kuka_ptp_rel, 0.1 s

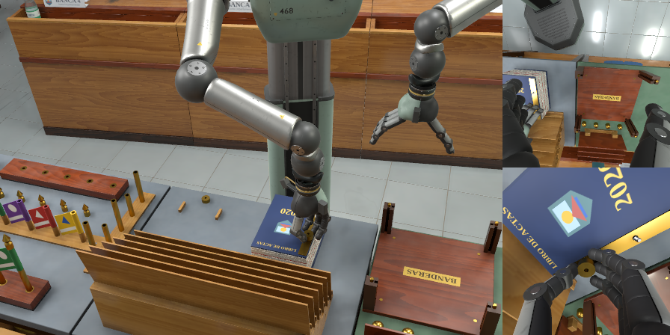R joints 71 14 -97 76 -73 -16 20, 524 -42 115, 2 1 -100, -65 76 -1, 20, tips 0 -19 145, 23 12 146, 0 18 147, -23 12 146. L joints 108 49 -115 125 -73 5 51, 428 225 302, -2 -4 -100, 38 92 -4, 126, tips 0 93 134, 23 -90 136, 0 -91 136, -23 -91 136. Torso joints 892. Base. Camera 1560 -166 1165, -78 -1 -62, 4 100 -6

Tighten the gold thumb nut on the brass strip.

R: PTP_REL {A1 0.51, A2 -0.10, A3 -0.98, A4 0.11, A5 0.52, A6 0.82, A7 12.02}
R: GRIP(5.3)
L: PTP_REL {A1 -0.13, A2 -0.02, A3 -0.06, A4 -0.04, A5 0.09, A6 -0.15, A7 -0.03}
SET_torso({t1 1.1})
